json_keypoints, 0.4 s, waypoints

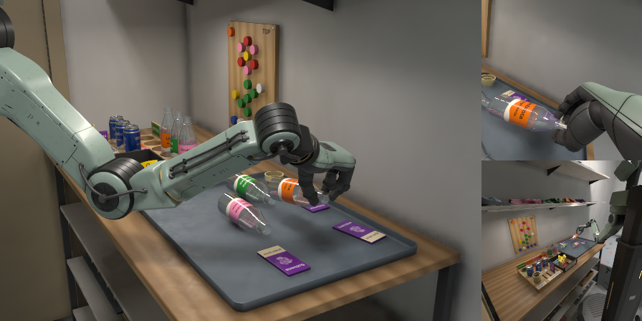R 761 27 128, 3 35 -93, 78 58 24, 20, tips 19 36 148, 30 75 150, 8 75 149, -13 50 68. Base. Camera 684 -979 523, -9 95 -31, 100 9 0
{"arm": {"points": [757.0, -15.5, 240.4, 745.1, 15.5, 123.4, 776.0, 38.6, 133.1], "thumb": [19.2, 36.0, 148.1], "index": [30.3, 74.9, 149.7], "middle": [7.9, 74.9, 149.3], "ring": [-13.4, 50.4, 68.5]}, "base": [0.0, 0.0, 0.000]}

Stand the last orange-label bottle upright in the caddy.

{"arm": {"points": [680.3, 67.0, 272.3, 688.2, 88.9, 153.9, 704.8, 106.2, 160.8], "thumb": [20.5, 45.0, 145.8], "index": [30.4, 71.1, 148.7], "middle": [7.5, 70.7, 148.3], "ring": [-13.4, 50.6, 68.0]}, "base": [-0.1, 0.0, 0.000]}
